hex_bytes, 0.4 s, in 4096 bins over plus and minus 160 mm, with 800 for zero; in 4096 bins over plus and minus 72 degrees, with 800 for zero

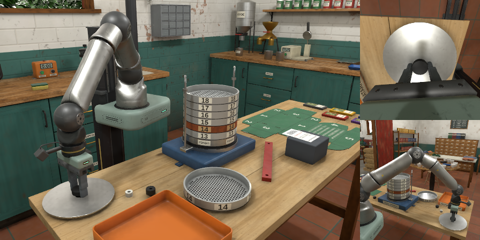R -295 481 748, 0 100 0, -77 0 64, 39. Base. Camera 512, 0 34 94, 100 0 0

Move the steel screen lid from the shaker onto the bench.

80580680D7F8800800749800800800
